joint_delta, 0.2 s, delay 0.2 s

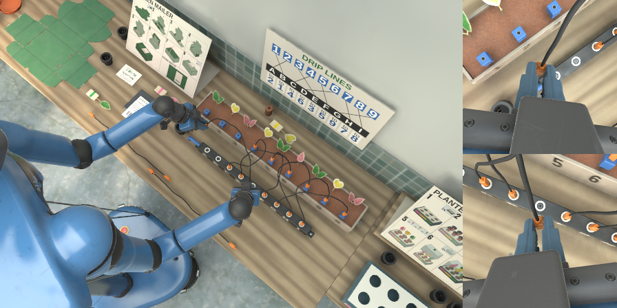R joints 24 0 104 22 -80 -57, 516 -319 156, 50 18 -84, 52 -85 12, 11. L joints -22 17 88 10 -75 -24, 593 -32 186, 40 -34 -85, -71 -70 -5, 11. Torso joints 802. Base. Camera 184 -508 1510, 27 23 -94, 64 -77 0

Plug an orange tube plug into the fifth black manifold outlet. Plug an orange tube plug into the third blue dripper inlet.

R501490365606711521489 L455599233520782586489 B500500500
